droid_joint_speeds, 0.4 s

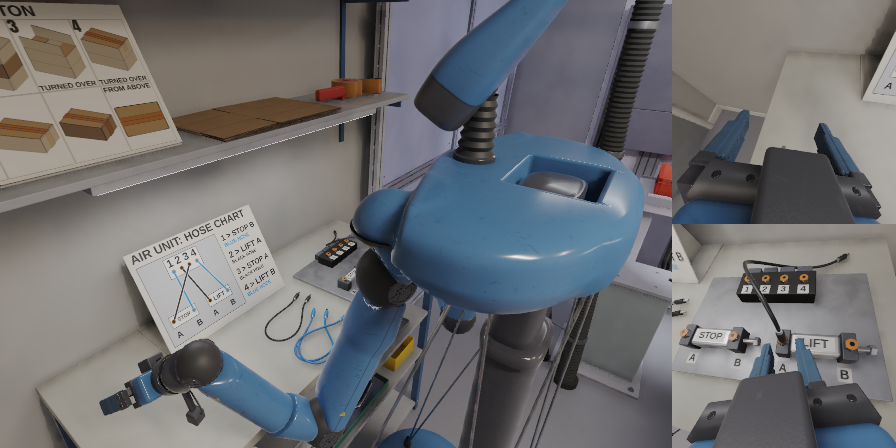R joints 46 -9 140 44 -99 -43, 411 -338 74, 73 23 -65, 30 -95 0, 32. L joints 56 14 131 29 -98 -40, 434 555 160, 75 26 -62, 12 -96 -26, 94. Torso joints 587. Base. Camera -212 749 810, 54 -71 -45, -79 -61 0

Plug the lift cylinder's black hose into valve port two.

[0.61, 0.09, -0.05, 0.64, -0.11, -0.20, 0.66, 0.00, 0.00, 0.00, 0.00, 0.00, 0.00, 0.00, 0.000, 0.000, 0.000, 0.000]
